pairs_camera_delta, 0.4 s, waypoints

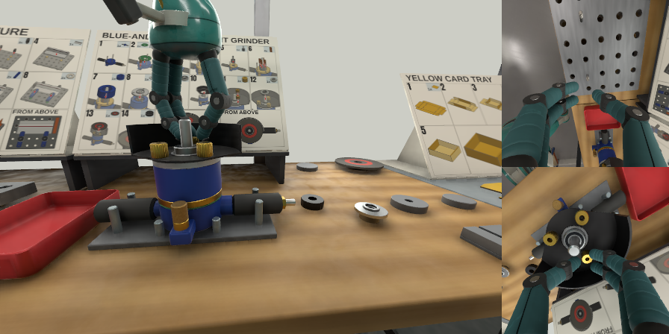R -81 -53 252, -4 92 39, -92 -19 36, 13, tips 0 -16 144, 12 14 146, -12 15 147. L -479 -80 114, 0 96 28, 7 -28 96, 19, tips 0 19 145, 12 -18 146, -12 -18 147. Base. Head -6 16. Camera 149, 0 -96 -27

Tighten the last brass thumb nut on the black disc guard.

R: position x=+0 y=-5 z=+1 rotation rx=-0.9 ry=-21.3 rz=-8.1 grip=+3 thumb thumb_x=+0 thumb_y=+0 thumb_z=+1 index index_x=+0 index_y=+2 index_z=+1 middle middle_x=+0 middle_y=+3 middle_z=+0 | L: position x=+0 y=+0 z=+0 rotation rx=+0.0 ry=+0.5 rz=+0.3 grip=+1 thumb thumb_x=+0 thumb_y=+1 thumb_z=+0 index index_x=+0 index_y=-1 index_z=+0 middle middle_x=+0 middle_y=+0 middle_z=+0 | base forward=+0 left=+0 turn_left=+0.0 | head pan=-0.5 tilt=+0.4
